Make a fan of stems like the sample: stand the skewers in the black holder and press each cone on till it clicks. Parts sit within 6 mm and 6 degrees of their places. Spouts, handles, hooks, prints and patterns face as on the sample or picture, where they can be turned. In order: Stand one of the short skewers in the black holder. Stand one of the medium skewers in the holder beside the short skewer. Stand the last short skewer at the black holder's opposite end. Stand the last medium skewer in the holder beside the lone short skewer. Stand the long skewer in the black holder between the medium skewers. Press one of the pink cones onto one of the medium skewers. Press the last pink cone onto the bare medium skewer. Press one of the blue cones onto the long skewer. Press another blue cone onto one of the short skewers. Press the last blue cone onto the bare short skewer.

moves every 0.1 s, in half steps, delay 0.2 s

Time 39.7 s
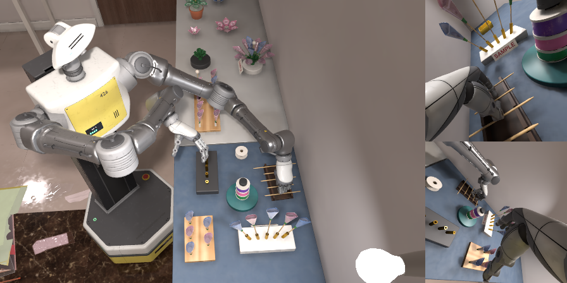C553 R469783443496589455598495480104t509490633i525612635m507613635r489613631e425708392 L563847444499600505487495599001t518462623i519436624m507453580r489456572e499786526

Li501506500
Lt501495500i500506500
Lt500498499i500503498r500500499
Lt500497498m500500497r500500497
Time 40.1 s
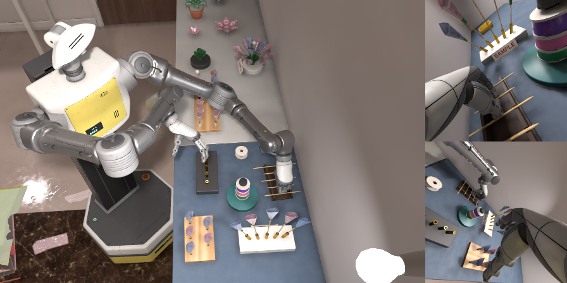C553 R470783443496589455598495480104t509490633i525612635m507613635r489613631e425708392 L563847444499600505487495599000t518458623i519440625m507453580r489456572e499786526

hold
Lm500500496r500500497
Lm500500497r500500497
hold
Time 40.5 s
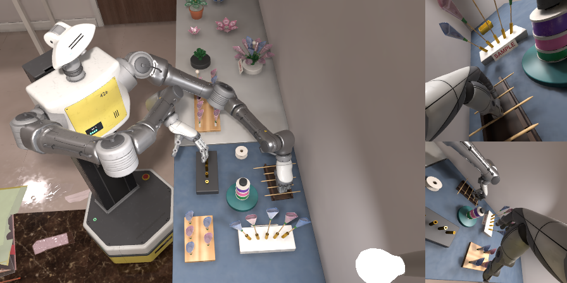C553 R469783443496589455598495480104t509490633i525612635m507613635r489613631e425708392 L563847444499600505487495599000t518457622i519441624m507453578r489456569e499786526

hold
L497478500
L497462500m500500499r500499499
L497470500
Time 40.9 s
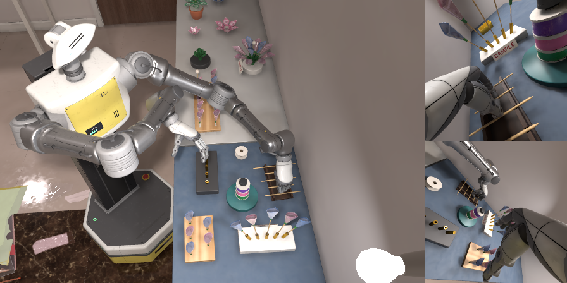C553 R469783443496589455598495480104t509490633i525612635m507613635r489613631e425708392 L563847444499600505487495599000t518457622i519441624m507453575r489456566e499786526

hold
hold
hold
L487488507501502504500
L473480515503506509500
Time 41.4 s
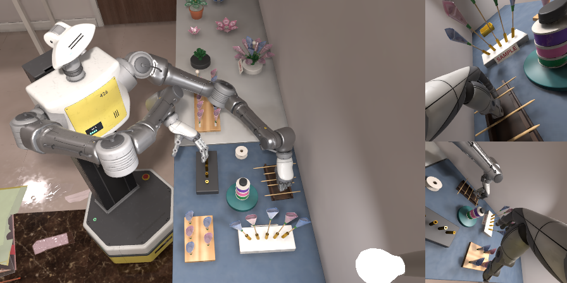C553 R469783443496589455598495480104t509490633i525612635m507613635r489613631e425708392 L563842444499600505487495599000t518457622i519441624m507453574r489455566e500784528

L456478526501512516500
L440482536503518523500
L433482540504522527500
L432482539504522530500
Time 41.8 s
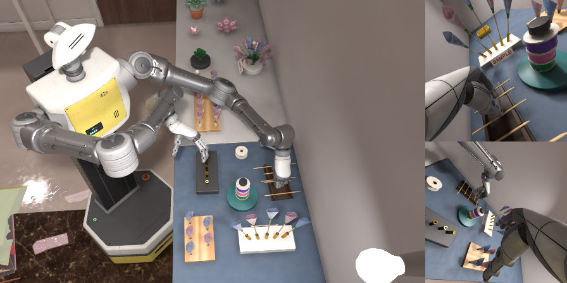C553 R469783443496589455598495480104t509490633i525612635m507613635r489613631e425708392 L557839447493600506492493599000t518457622i519441624m507453574r489455566e500783532

L434484539505522531500
L434486539505522531500
L436484537504522533500
L437484536504522533500
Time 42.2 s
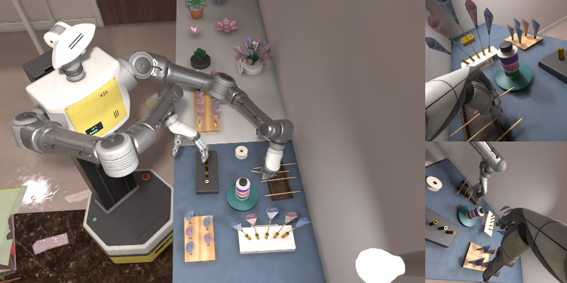C553 R469783443496589455598495480104t509490633i525612635m507613635r489613631e425708392 L543836456475596512511490599000t518457622i519441624m507453574r489455566e500781537

L439484534505522531500t499498499
L439482534505522531500
L439482534505522531500
L442484535505522531500
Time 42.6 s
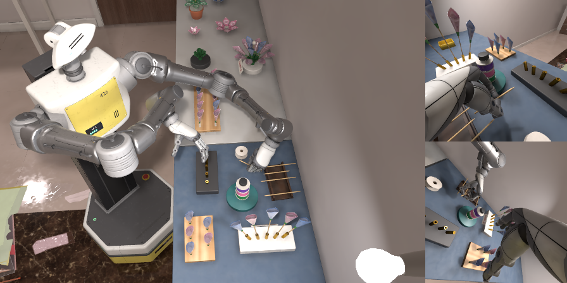C553 R469783443496589455598495480104t509490633i525612635m507613635r489613631e425708392 L529833465457588521529491595000t518457622i519441624m507453574r489455566e500781540

L442484532507522533500e503496492
L442484532507522533500t499498500e510482496
L442482532505520531500t499498500e513474502
L442480532505520531500t499498500e513472502
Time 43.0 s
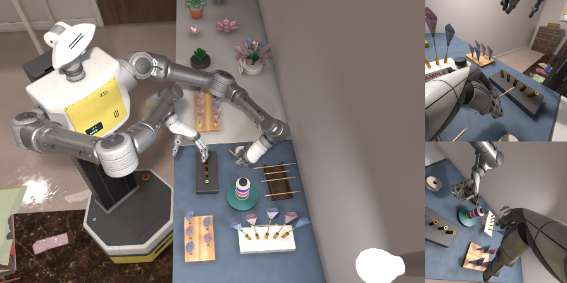C553 R469783443496589455598495480104t509490633i525612635m507613635r489613631e425708392 L516829473443575533546496589000t518457622i519441624m507453574r489455566e500781541

L440480533505520531500t499497499e514472500
L440482533505520531500t499497499i500503499e513480496
L440482533505520531500t499497499e504494499
L439480534505518531500t499497499i501503499
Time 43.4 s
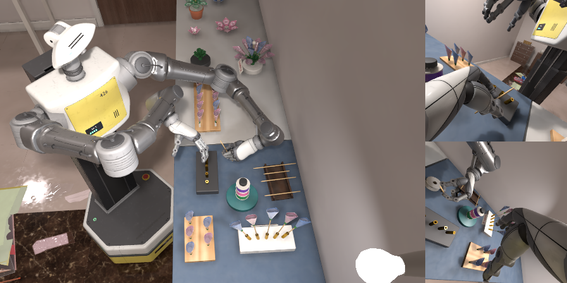C553 R469783443496589455598495480104t509490633i525612635m507613635r489613631e425708392 L503825481434560545559505580000t518457623i519441624m507453574r489455566e502775543

L437482536507518530500t499497499
L436482534507518530500t499497499
L444486529505514526500t499497499
L460492522503508517500t499497499
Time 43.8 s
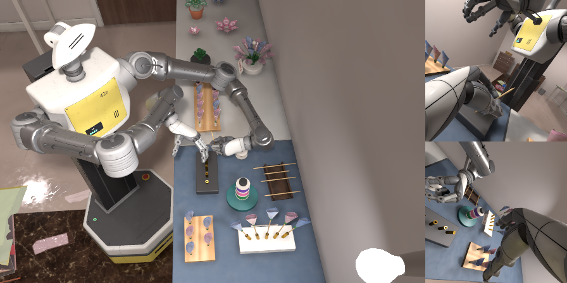C553 R469783443495589455598495480104t509490633i525612635m507613635r489613631e425708392 L490820489430542558568516571000t518457622i520441624m507453574r489455566e502775545

L477496511501504510500t499497499
Lt499497499
Lt499497499
L497498500t499497499
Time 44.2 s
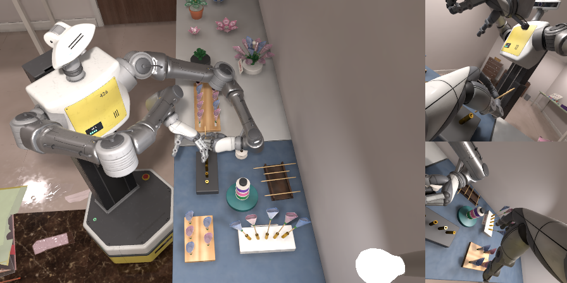C553 R469783443496589455598495480104t509490633i525612635m507613635r489613631e425708392 L482818495429531564571524567000t518457622i520441624m507453574r489455566e500777548

L497500500501500499500t499497499
L497506497506500497500t499497499
L497510494507498496500t499497499
L497514491t499497499
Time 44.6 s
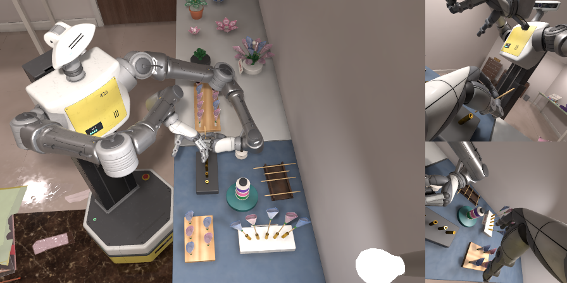C553 R469783443496589455598495480104t509490633i525612635m507613635r489613631e425708392 L482818494430530564571523567000t518457622i520441624m507453574r489455566e500777548

L499518490501500499500t499497499
L497522489t499497499e505504473
L497526489t499497499e509498469
L497530489t499497499e505506470
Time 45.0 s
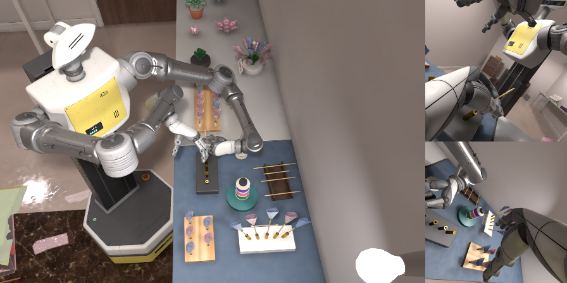C553 R469783443496589455598495480104t509490633i525612635m507613635r489613631e425708392 L482822493430529565571520568000t518457622i520441624m507453574r489455566e499779545

L499528487t499497499
L497516491t499497499
Lt499497499
Lt499497499
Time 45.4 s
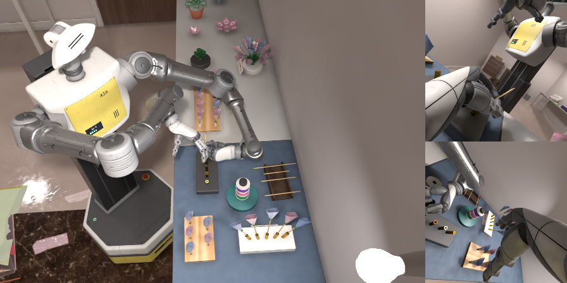C553 R470783443496589455598495480104t509490633i525612635m507613635r489613631e425708392 L482829490430529565571520568000t518457622i520441624m507453574r489455566e500780540

Lt499497499
Lt499498499i500502499
Lt500499500i500501500
Lt500501500i500499500
hold
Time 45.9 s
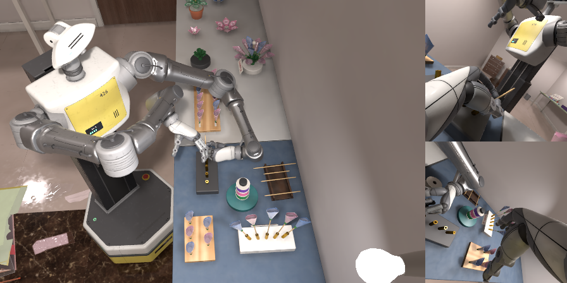C553 R469783443496589455598495480104t509490633i525612635m507613635r489613631e425708392 L482829490430530565571520568000t518457622i520441624m507453574r489455566e500781539

Lt500501500i500499500
Lt500501500i500499500
Lt500503500i500497500
Lt499505500i499495500m500500502r500500502
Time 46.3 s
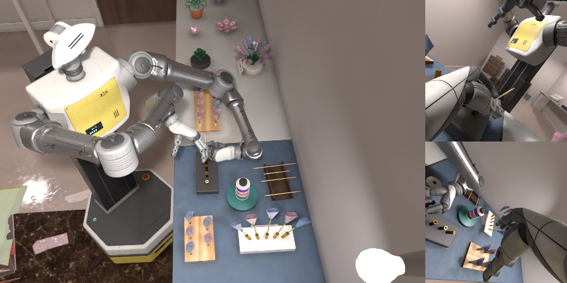C553 R469783443496589455598495480104t509490633i525612635m507613635r489613631e425708392 L482829490430530565571520568000t518458623i520439624m507453574r489455566e500780539

Lm500500504r500501504
Lm500500505r500501504
Lm500500502r500501503
Lm500500502r500500502
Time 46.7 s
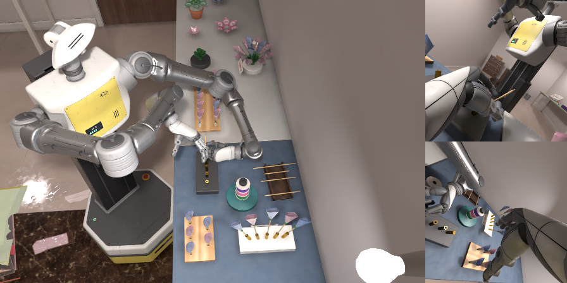C553 R469783443496589455598495480104t509490633i525612635m507613635r489613631e425708392 L482829490430530565571520568003t517463623i519435624m507453576r489456567e500780539

L499498499
L510494490501498499500
L524490479500496494500m499500501
L536490474497492486500
L541494474497488477500
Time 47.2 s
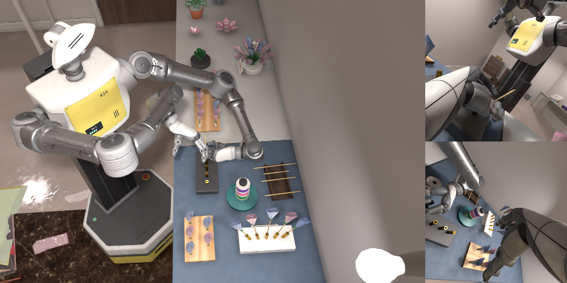C553 R469783443496589455598495480104t509490633i525612635m507613635r489613631e425708392 L482829490430529565571520568004t517464623i519434624m507453579r489456571e500780538

L544498477498486472500
L547500477496484467500
L548500475496482467500
L548500475496482467500
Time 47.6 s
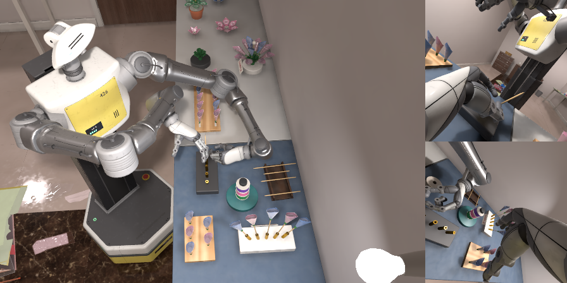C553 R470783443496589455598495480104t509490633i525612635m507613635r489613631e425708392 L492828483430541558567510574004t517464623i519434624m506453580r489456571e503777536

L548502475496482467500
L548502475496482467500e510476504
L548502475493480467500e511474506
L551502475493480467500e507478507
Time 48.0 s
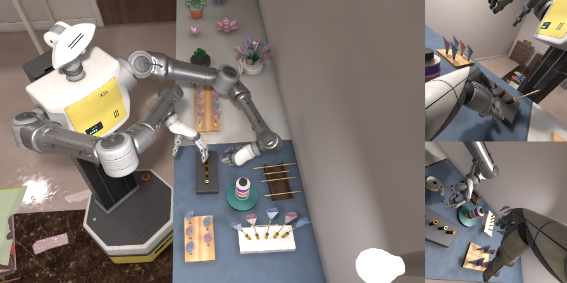C553 R470783443496589455598495480104t509490633i525612635m507613635r489613631e425708392 L504830477435559547557498582004t517464623i519434624m506453580r489456571e505772538

L554502475496480467500e504486504
L554502475496482467500
L557502475495482469500
L557500475495480469500
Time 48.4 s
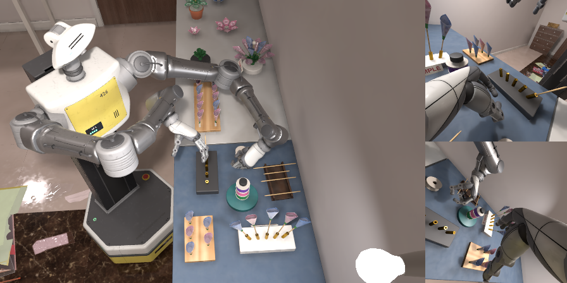C553 R469783443496589455598495480104t509490633i525612635m507613635r489613631e425708392 L516832470445575536542489590004t517464623i519434624m506453580r489456571e506767540

L558500477495480469500
L561502477495480469500
L564502477496478467500
L565500475496478467500
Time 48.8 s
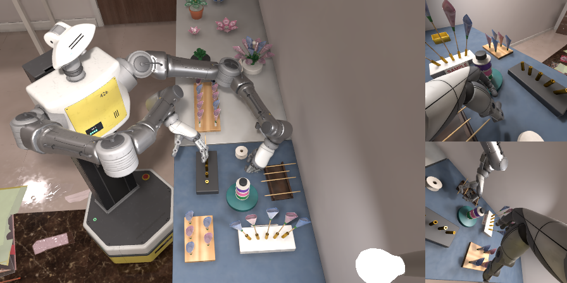C553 R470783443496589455598495480104t509490633i525612635m507613635r489613631e425708392 L530833464459588526526484595004t517464623i519434624m506453580r489456571e507764541

L565500478495480469500
L567502480495480469500e503496492
L568502481496480467500
L568500484496480470500
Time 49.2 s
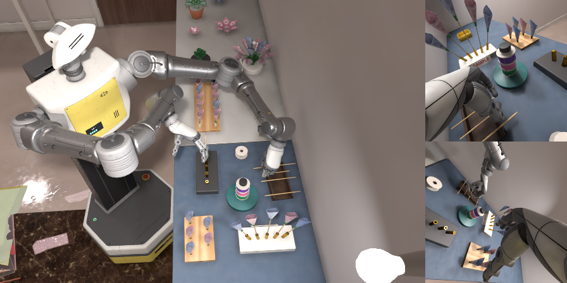C553 R469783443496589455598495480104t509490633i525612635m507613635r489613631e425708392 L546834458477596517506484598004t517464623i519434624m506453580r489456571e507764540

L554500487497484477500
L535502491497488483500
L516502496499494490500
L500500500
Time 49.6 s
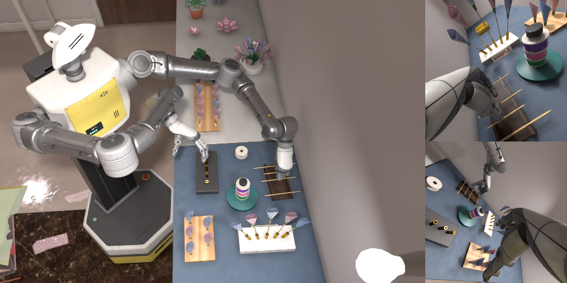C553 R470783443496589455598495480104t509490633i525612635m507613635r489613631e425708392 L562834454494599512490487599004t517464623i519434624m506453580r489456571e508763538

hold
hold
hold
hold
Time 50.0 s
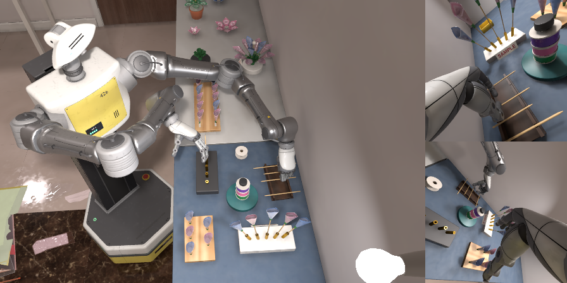C553 R469783443496589455598495480104t509490633i525612635m507613635r489613631e425708392 L564835454498599512486488598004t517464623i519434624m506453580r489456571e508764538

L497514500
L496530499
L496540499
L496542499
L494536500
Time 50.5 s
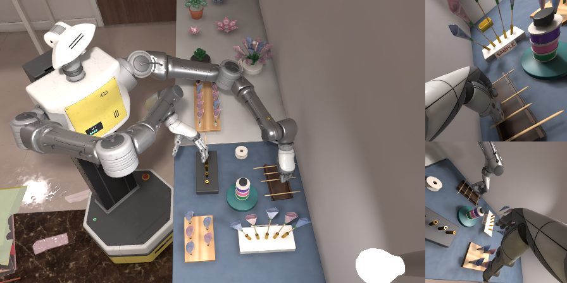C553 R469783443496589455598495480104t509490633i525612635m507613635r489613631e425708392 L564838454498599512487488598004t517464623i519434624m506453580r489456571e507766537

L496524501500500497500
L497510500
L497502500
hold
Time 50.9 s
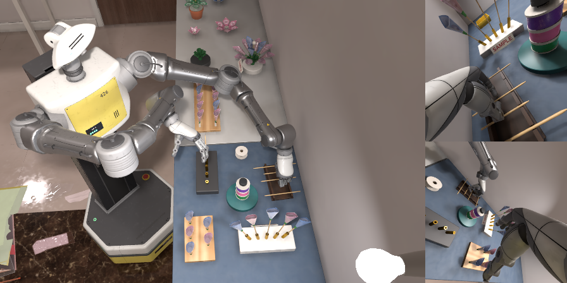C553 R470783443496589455598495480104t509490633i525612635m507613635r489613631e425708392 L564846453498599512487488598004t517464623i519434624m506453580r489456571e506770535

hold
Lt500497500i500503500
L497494500t501494500i500506500
hold
Lt501494499i501506499
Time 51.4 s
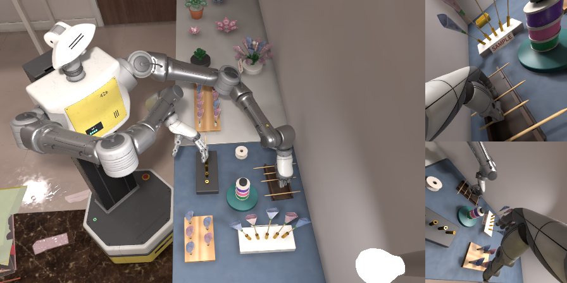C553 R469783443496589455598495480104t509490633i525612635m507613635r489613631e425708392 L564847453499599512486488598003t517463623i519434624m506453580r489456571e506770534

Lt501495500i501506499
Lt500497499i500503498
Lt500497499i500503498m500500497r500500498
Lt500497498r500500497
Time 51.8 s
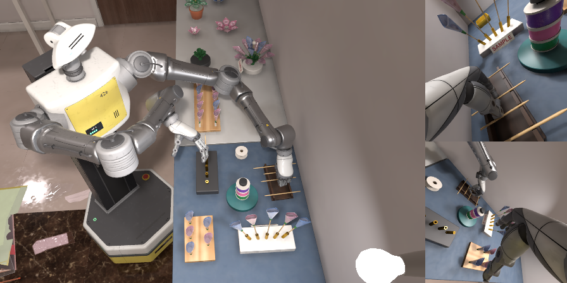C553 R469783443496589455598495480104t509490633i525612635m507613635r489613631e425708392 L564847453499599512486488598000t518457623i519440624m506453580r489456571e506770535

Lm500500496
Lm500500497r500500497
L497494500
L496486501
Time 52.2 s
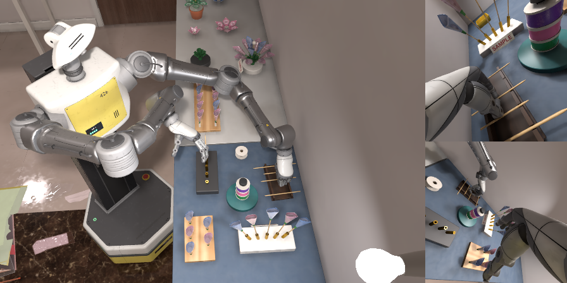C553 R470783443496589455598495480104t509490633i525612635m507613635r489613631e425708392 L564847453499599512486488598000t518457622i519441624m506453577r489456568e506770535

L491476503500502503500
L474476505498504510500
L456478509498506518500
L439478515498508527500
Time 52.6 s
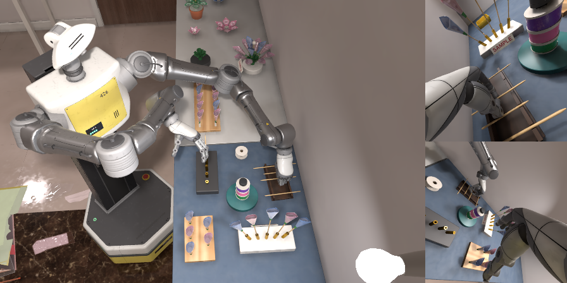C553 R470783443496589455598495480104t509490633i525612635m507613635r489613631e425708392 L564845454498599512487488598000t518457622i519441624m507453575r489456566e506769536

L429476519498510533500
L425476520497510537500
L425476523498510538500e500494508
L426476522498512538500e498494507
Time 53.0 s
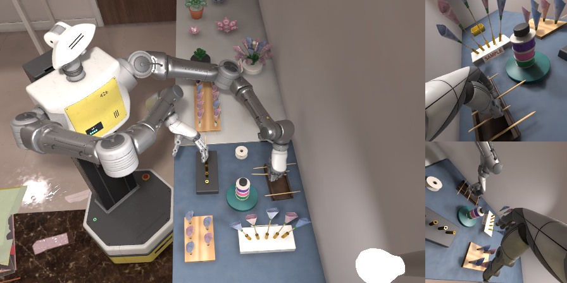C553 R469783443496589455598495480104t509490633i525612635m507613635r489613631e425708392 L553841456484598511494488599000t518457622i519441624m507453575r489456566e506767540

L428476520497512540500
L432476522497510540500
L433474523498510538500
L433474523498510538500
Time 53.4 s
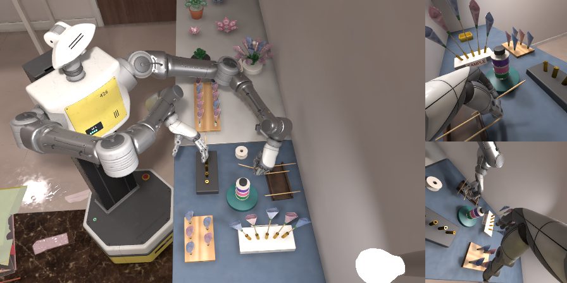C553 R469783443495589455598495480104t509490633i525612635m507613635r489613631e425708392 L534835462456589512506490599000t518457622i519441624m507453575r489456566e505766544

L435474522498510538500
L437474522499510540500
L437474522498510541500
L436474523497508540500
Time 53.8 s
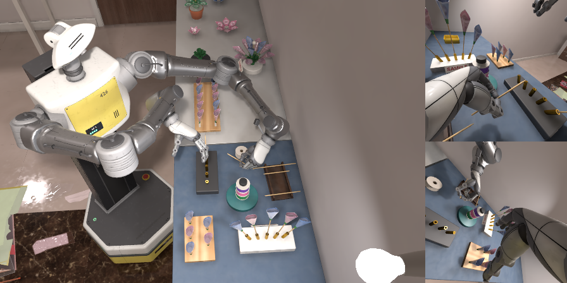C553 R469783443496589455598495480104t509490633i525612635m507613635r489613631e425708392 L520829467434574515516495599000t518457622i519441624m507453575r489456566e504768547

L437474522498508538500e493514504
L437474522498508538500e494512503
L436476520498508538500
L436476520498508538500
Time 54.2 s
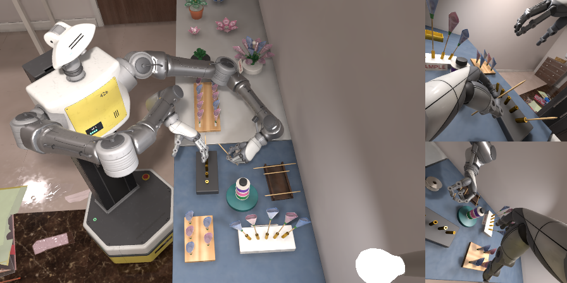C553 R470783443495589455598495480104t509490633i525612635m507613635r489613631e425708392 L506823472417553519523502597000t518457622i519441624m507453575r489456566e502771549

L436478520497508540500
L437480519497508540500
L442482518498508535500
L456486512500506528500
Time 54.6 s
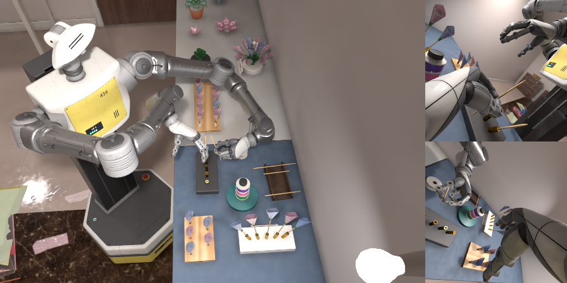C553 R469783443496589455598495480104t509490633i525612635m507613635r489613631e425708392 L492817477407528524527510596000t518457622i519441624m507453575r489456566e499774553

L470492507498504521500
L486496503
L493498501
hold
